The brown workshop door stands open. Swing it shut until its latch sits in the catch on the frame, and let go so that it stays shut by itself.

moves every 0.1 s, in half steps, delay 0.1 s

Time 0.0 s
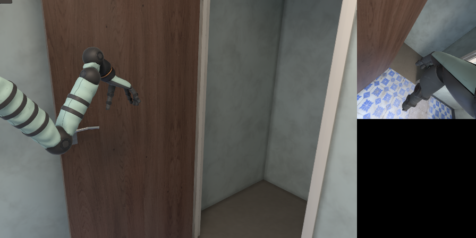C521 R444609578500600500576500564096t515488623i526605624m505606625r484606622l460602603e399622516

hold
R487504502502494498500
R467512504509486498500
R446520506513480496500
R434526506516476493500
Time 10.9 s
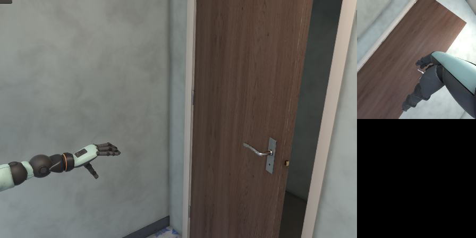C521 R432652529559569542555428542096t515488623i526605624m505606625r484606622l460603603e333628434

R471506494
R492502499
hold
hold
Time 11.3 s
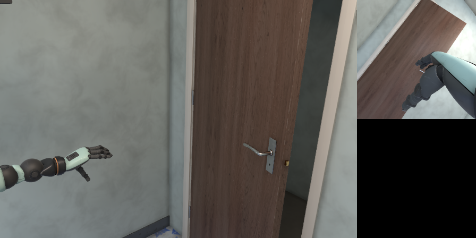C521 R428653528557569544555428542096t515488623i526605624m505606625r484606622l460603603e334626429

hold
B504498500
B512494500
B521490500
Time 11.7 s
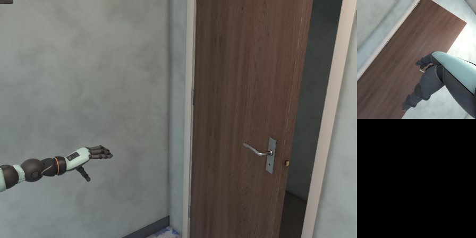C521 R430653529557569544555428542096t515488623i526605624m505606625r484606622l460603603e336626430

B529486500
B536483499
B543479499
B549476499
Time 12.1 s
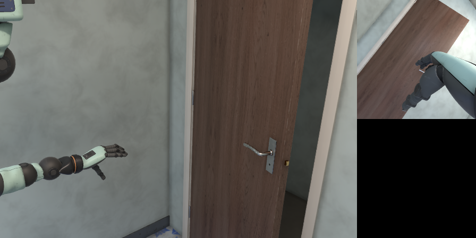C521 R447653533557569543555428542096t515488623i526605624m505606625r484606622l460603603e353626434

B553474500
B556473500
B559472499
B561471499
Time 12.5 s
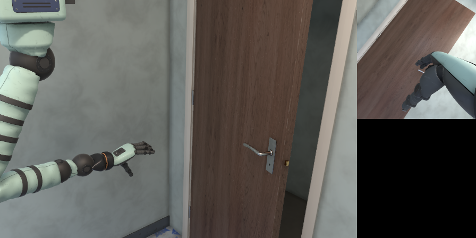C521 R474653540557569543555428542096t515488623i526605624m505606625r484606622l460603603e380626441

B561471499
B559472499
B556473499
B552474500
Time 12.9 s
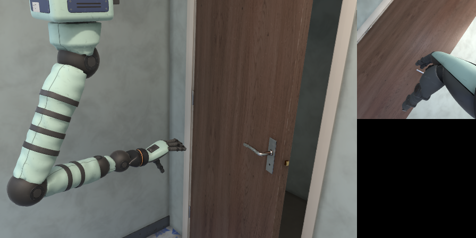C521 R503653547558569543556428542096t515488623i526605624m505606625r484606622l460603603e408626449

B548477500
B542480499
B536483499
B529486500
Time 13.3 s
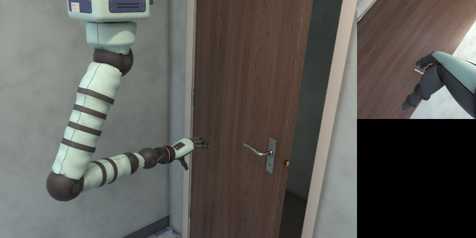C521 R524653552558569543556428542096t515488623i526605624m505606625r484606622l460603603e429626454

R498500500 B521490500
B512494500
hold
hold
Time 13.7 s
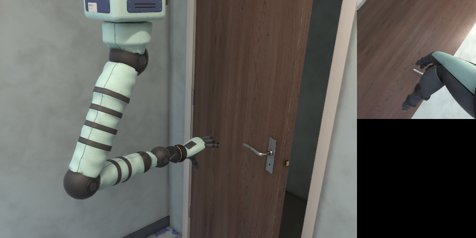C521 R531653554558569543556428542096t515488623i526605624m505606625r484606622l460603603e436626455

hold
hold
hold
R502500500
R519502508
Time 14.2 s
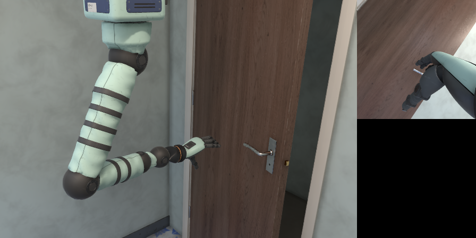C521 R530653554558569543556428542096t515488623i526605624m505606625r484606622l460603603e435626455

R539504518500502498500
R564504526503504496500
R582506530503504496500
R593508536503506496500
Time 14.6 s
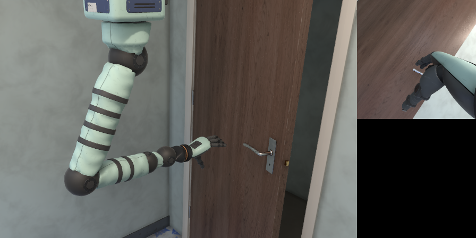C521 R544654559560568543555426539096t515488623i526605624m505606625r484606622l460603603e435633472

R597508538503506496500
R595504538503506496500
R589502537503508496500
R574504530
